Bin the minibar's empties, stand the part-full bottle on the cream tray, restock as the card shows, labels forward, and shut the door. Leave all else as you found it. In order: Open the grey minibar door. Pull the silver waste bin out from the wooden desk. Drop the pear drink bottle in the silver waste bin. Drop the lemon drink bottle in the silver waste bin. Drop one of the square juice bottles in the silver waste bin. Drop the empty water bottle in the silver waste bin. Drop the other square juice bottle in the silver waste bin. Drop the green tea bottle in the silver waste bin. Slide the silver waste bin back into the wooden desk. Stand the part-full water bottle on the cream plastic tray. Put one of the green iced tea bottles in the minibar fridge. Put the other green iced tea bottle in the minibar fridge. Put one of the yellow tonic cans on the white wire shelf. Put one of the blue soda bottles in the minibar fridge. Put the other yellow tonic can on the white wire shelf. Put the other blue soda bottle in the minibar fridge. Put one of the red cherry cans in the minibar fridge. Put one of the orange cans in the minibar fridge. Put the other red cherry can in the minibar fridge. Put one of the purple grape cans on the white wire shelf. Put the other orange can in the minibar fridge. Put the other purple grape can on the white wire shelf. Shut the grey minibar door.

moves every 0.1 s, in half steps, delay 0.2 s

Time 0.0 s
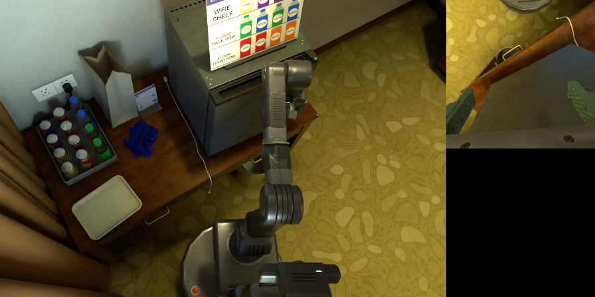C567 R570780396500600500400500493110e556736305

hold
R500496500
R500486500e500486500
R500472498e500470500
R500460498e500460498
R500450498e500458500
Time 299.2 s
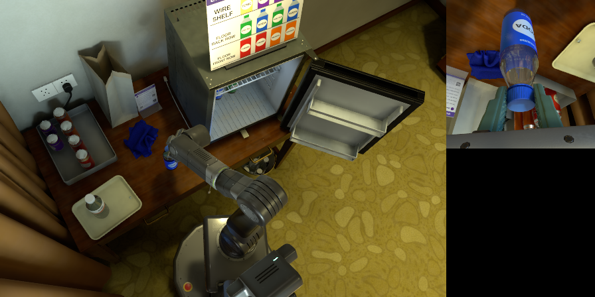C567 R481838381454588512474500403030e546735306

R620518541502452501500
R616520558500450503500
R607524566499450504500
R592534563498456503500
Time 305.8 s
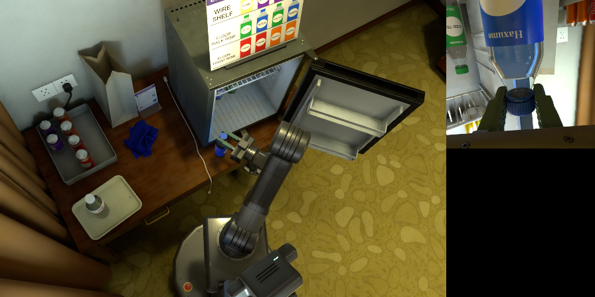C567 R526843405419505558442500418030e568747351

R615494587500564500500
R618494586500566500500
R610494576500562500500
R589496558499548502500
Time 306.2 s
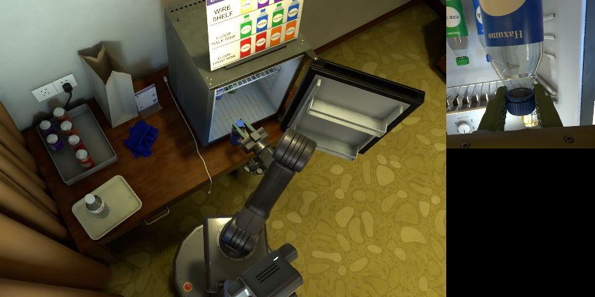C567 R549841422449505586414500449030e572746347

R558498539499532502500
R529498518500518500500
hold
R498498499
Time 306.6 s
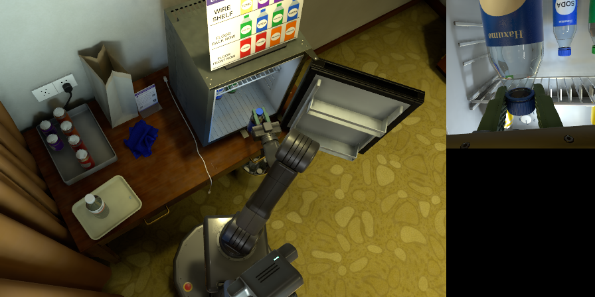C567 R565840433477506597403500477030e573747348

hold
hold
hold
R496498527
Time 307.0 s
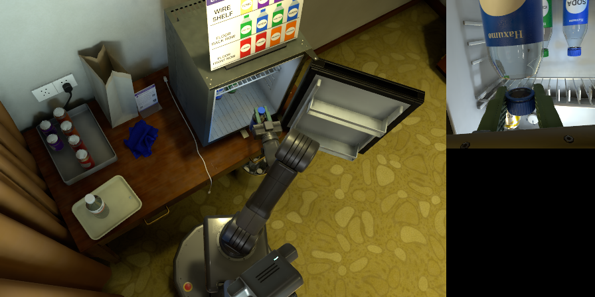C567 R566840433479506598402500479030e573747348

R493500559
R489502588
R486502603
R486502610
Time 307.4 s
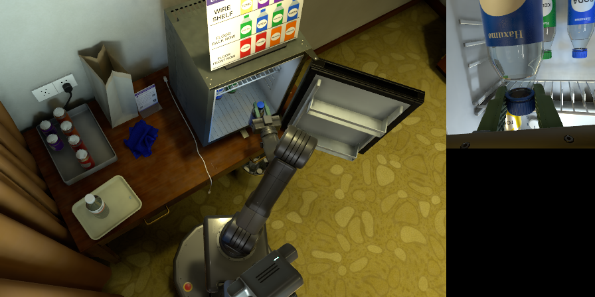C567 R565841445478506597402500478030e572749354

R487502611
R488502607
R487500598
R486500586
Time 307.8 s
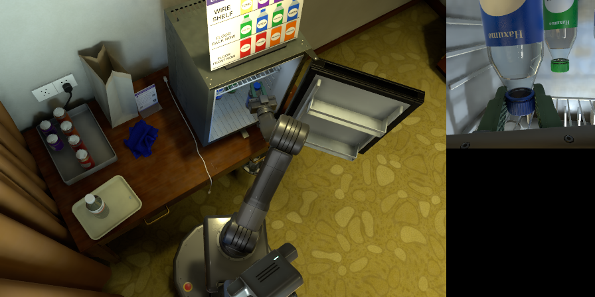C567 R562842469478506597402500478030e569756366

R484498574
R484498567
R486498561
R490504545
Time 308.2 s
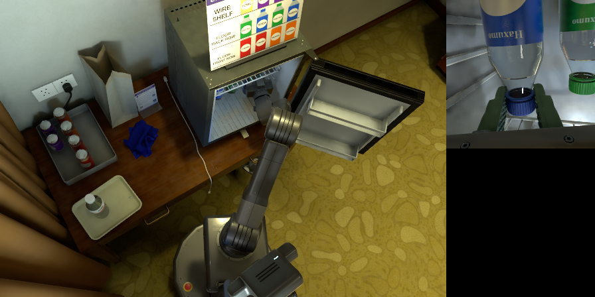C567 R559842487478506597402500478030e567762375

R494506523
R497502508
hold
R500498497
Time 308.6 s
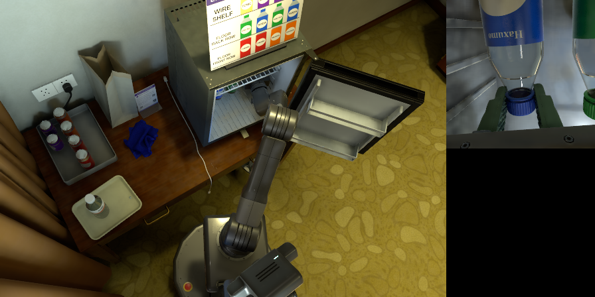C567 R557844494479506598402500479030e566765379

hold
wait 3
R501498498
hold
hold
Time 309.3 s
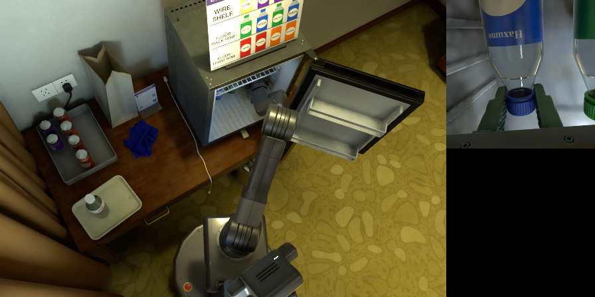C567 R557844494478506598402500478030e566766379

hold
R500498497500500500513
hold
hold
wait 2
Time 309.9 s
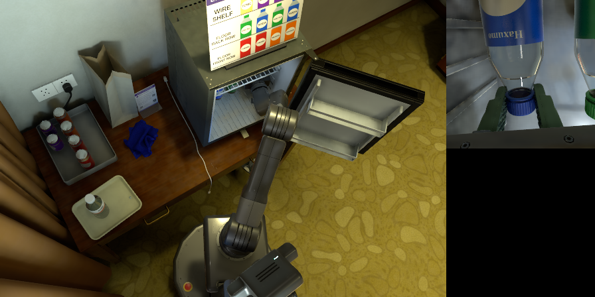C567 R558844494478505597402499478030e566766379

hold
hold
hold
hold
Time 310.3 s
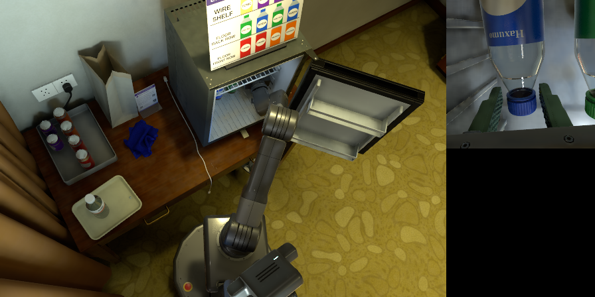C567 R558844494478506597402499478043e566766379

R504498471
R509498443
R513494416
R513498402
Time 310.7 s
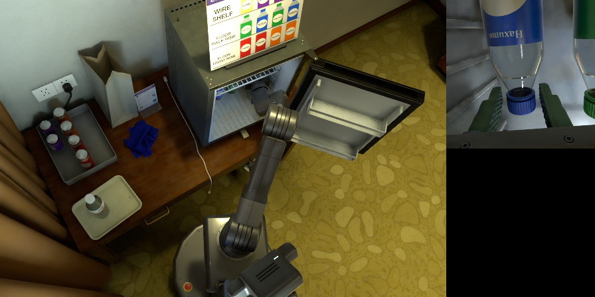C567 R558844490479506598402499479043e567763376

R514498390
R515498386
R513498384
R511498385
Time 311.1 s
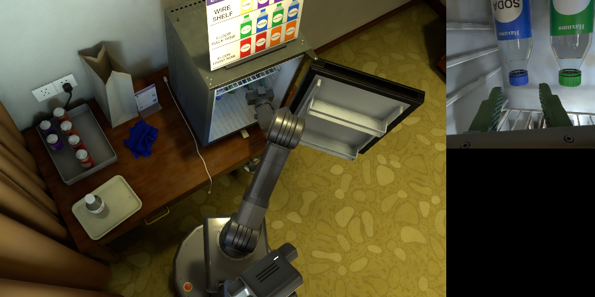C567 R561843468479506598402499479043e570756366

R509498384501498498500
R499498384500494500500
R469494388497482500500
R435490395496468499500
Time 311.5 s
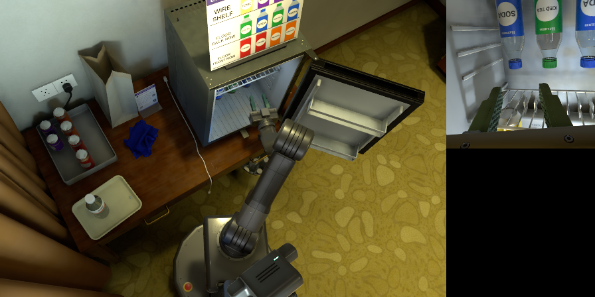C567 R564843443478506597402500478043e573750354

R405488403493458495500
R386488409492450494500
R378488413492448494500
R377490415492448494500
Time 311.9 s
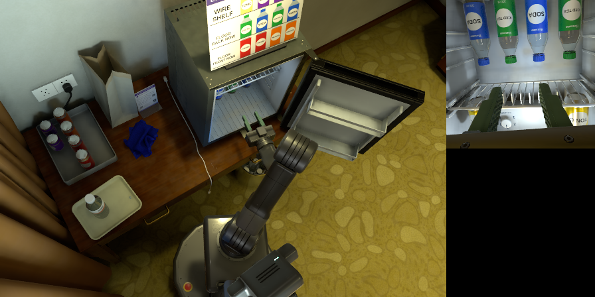C567 R549841421455510589411500455043e567744343

R376494419493448495500
R372500424495450497500
R371506430498454496500
R370512435498456496500
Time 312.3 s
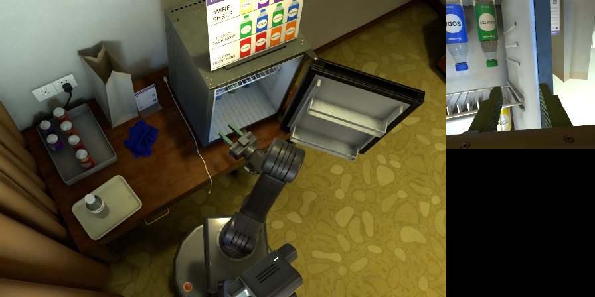C567 R522840403427516566433500426043e557740337

R370518442500458497500
R369524449500462500500
R368528458500466500500
R369532463500470500500
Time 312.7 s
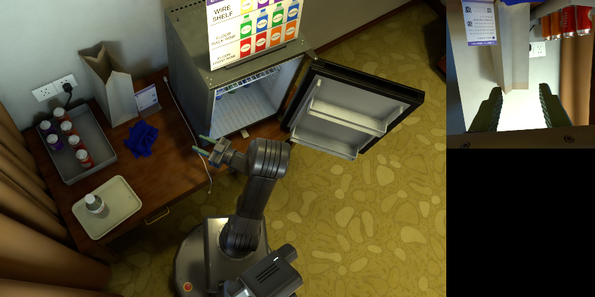C567 R494843390410518541459500409043e547741343

R369534466500474500500
R370534469500480500500
R369530471500486497500
R369528473499492494500
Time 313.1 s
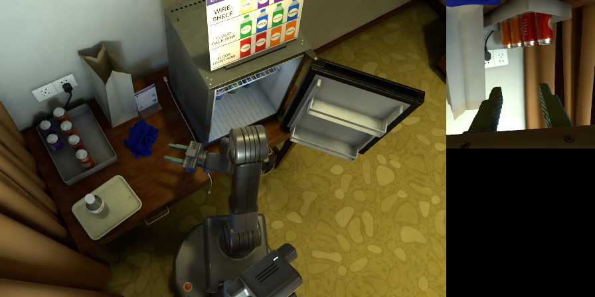C567 R466849383404518522478500403043e531747354

R370526476498502489500
R369524481498512486500
R368520485496520485500
R370520489496524482500
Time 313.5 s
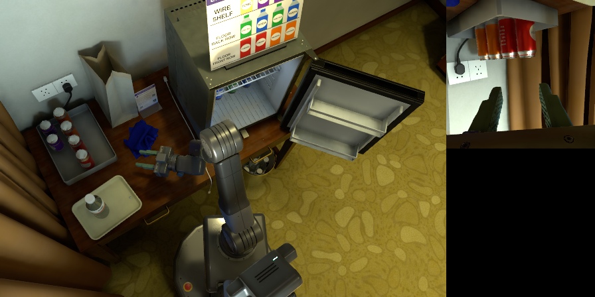C567 R438856378405524520480500402043e512751352

R377524496494522484500
R389526505495518489500
R415524513497510493500
R444518514
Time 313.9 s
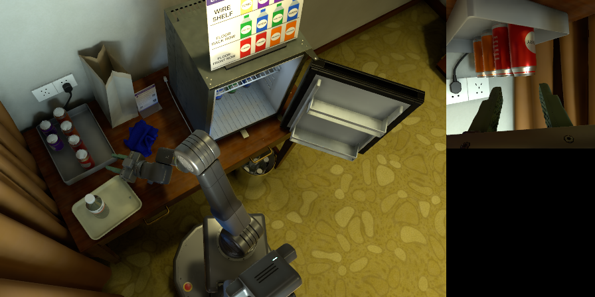C567 R411861377413535533464500407043e496755346

R474508509
R493502503
hold
hold
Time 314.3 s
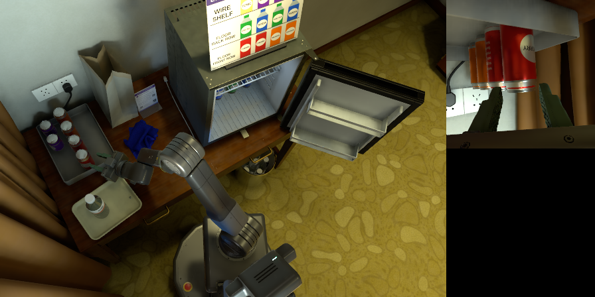C567 R401864379414538535462500408043e492758347

hold
hold
hold
R503498500
hold
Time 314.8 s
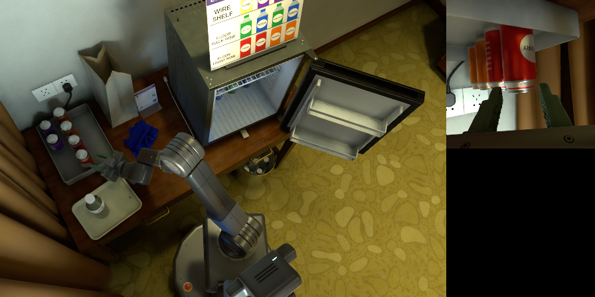C567 R401864379414538535462500408043e491758347

hold
hold
R502498501500500500522
hold
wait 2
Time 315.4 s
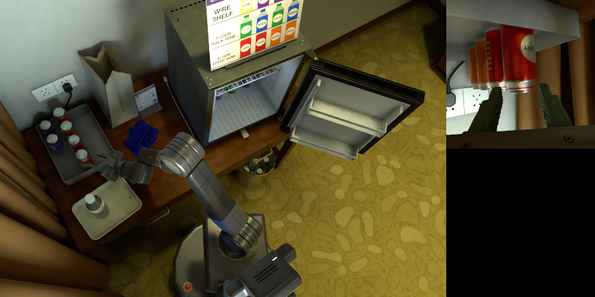C567 R401864380414538535462500408057e492758347

hold
hold
hold
hold
R490504503
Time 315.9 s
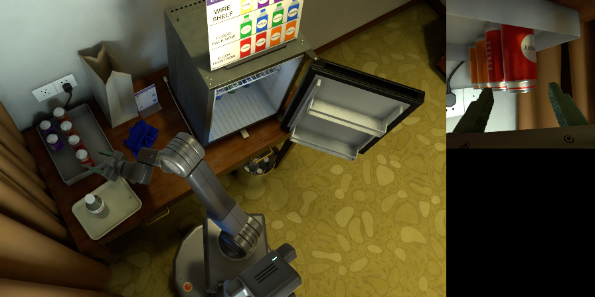C567 R401864380414538535462500408065e492758347

R469512512
R452520520
R447522523
R451522521
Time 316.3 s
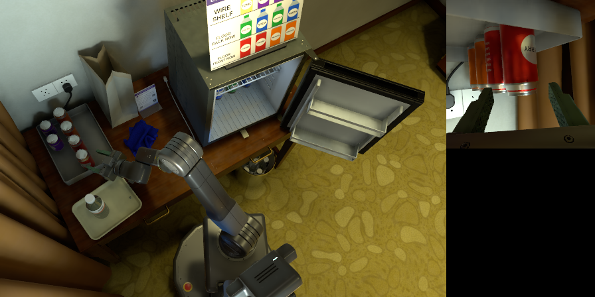C567 R396866382414538535462500408065e487762349

R458518517
R473510510
R488502504
hold
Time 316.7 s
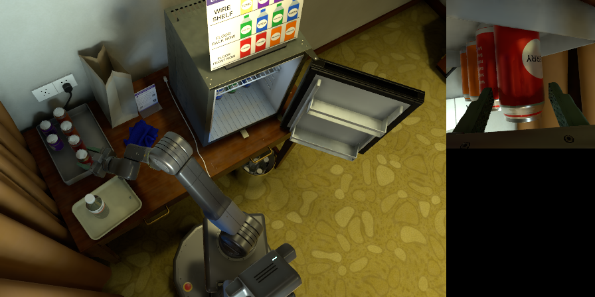C567 R386871386414538535462500408065e481768351

hold
hold
R503498500500502500481
hold
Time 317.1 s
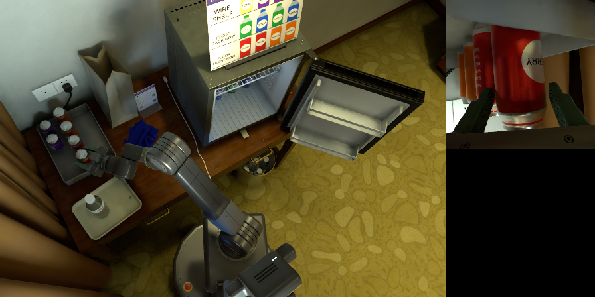C567 R385871386414538535462500408065e481769351

hold
hold
hold
hold
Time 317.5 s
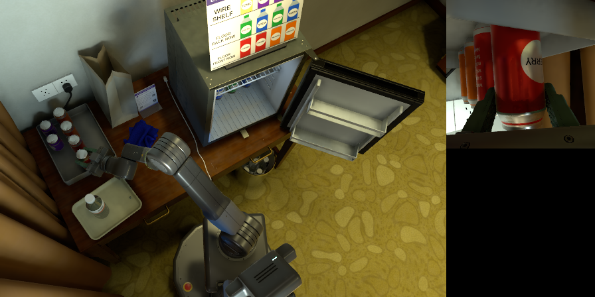C567 R385871386415538536461500408052e481769351

hold
hold
R503476500
R504452498
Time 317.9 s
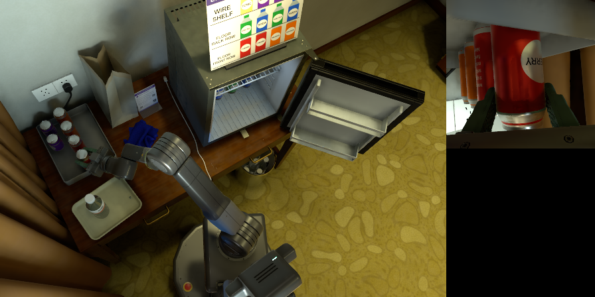C567 R385871386415538536461500408052e481769351

R507428497
R517420497502498501500
R548434495500496503500
R583458493499494502500
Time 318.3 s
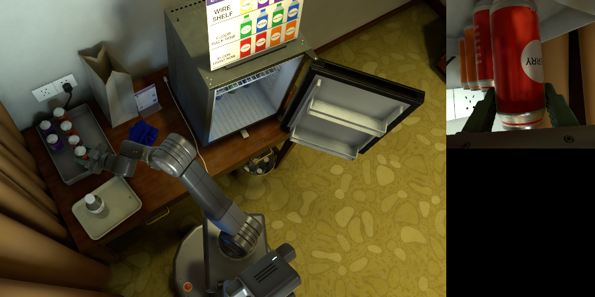C567 R386858386414538536462500408052e488760346

R611474493500492500500
R626478491500490500500
R633480489500488500500
R634480487500488500500
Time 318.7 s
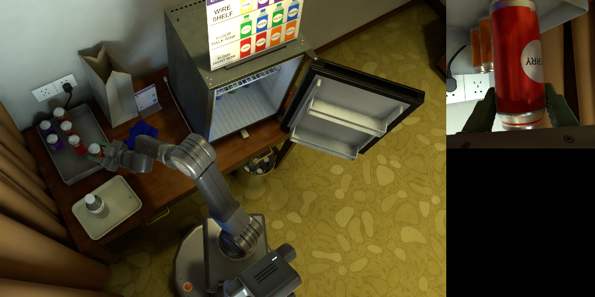C567 R408852385412537530467500406052e504750343

R634482487500490500500
R633482489500490500500
R635482490502490501500
R635484493502492501500
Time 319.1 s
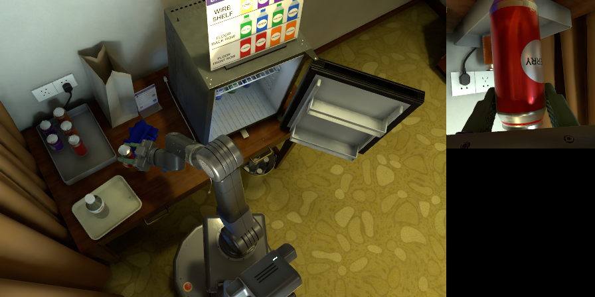C567 R437848382410538523475499403052e522742338

R634490497500494500500
R635496503500494500500
R634506512500498500500
R631516519500502500500
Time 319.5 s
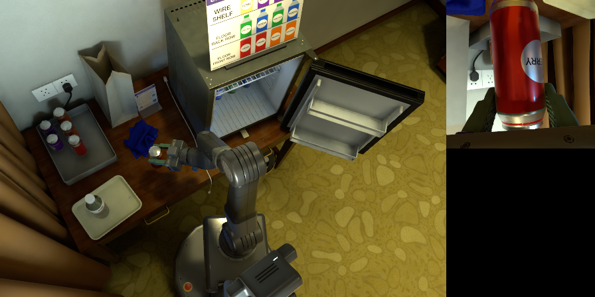C567 R466846381409538518480500402052e536738333

R627526529500506500500
R625536538502510501500
R620546548502514501500
R614554554500516500500
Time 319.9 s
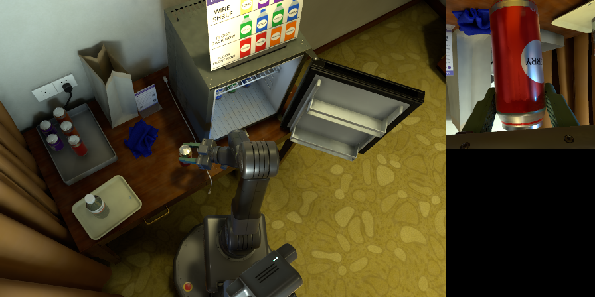C567 R494851387410538522476500403052e546740341

R609556553500516500500
R603556551502516501500
R580552540502514501500
R550548526500510500500
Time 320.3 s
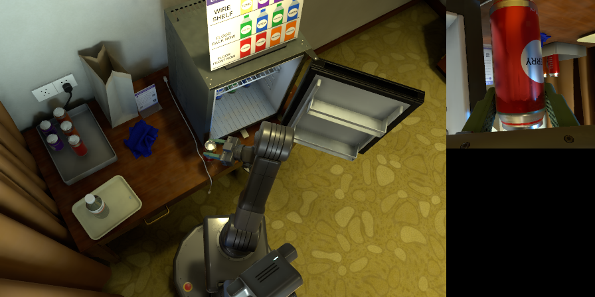C567 R518863398413537532466500406052e561749358

R524538512
R506526502
R498512499
R498502499
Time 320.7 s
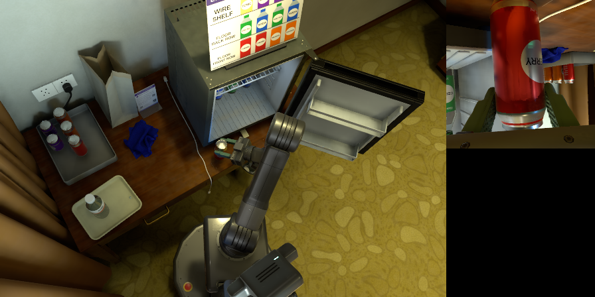C567 R525872402414537536462500408052e568756367

hold
hold
hold
R498500499500500500516
hold
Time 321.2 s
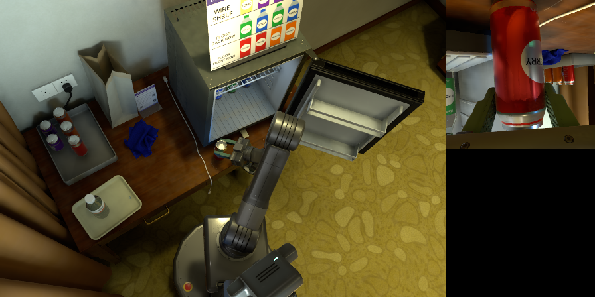C567 R525872402414537536462500408052e568757368

hold
hold
hold
hold
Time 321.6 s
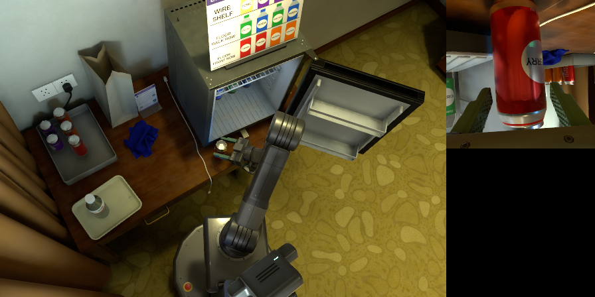C567 R525872402414538536462500408068e568757368

hold
hold
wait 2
R498500499500512497500
R500500500497524493500
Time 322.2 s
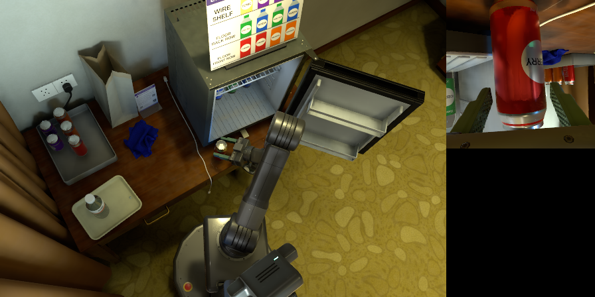C567 R525872402414537536462500408068e568757368

R502500501493536490500
R503500502492544487500
R503502502492546487500
R504502501491544489500
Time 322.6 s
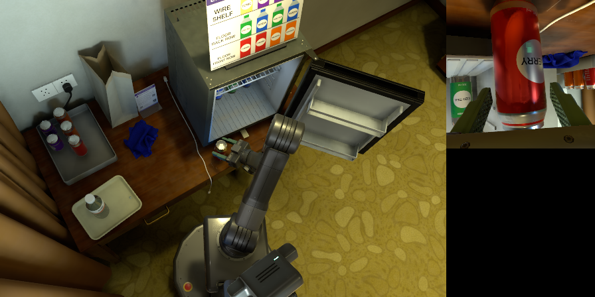C567 R525873403429545554440500420068e565752362

R506500499491534491500
R504500498493522495500
R501500498497512498500
hold
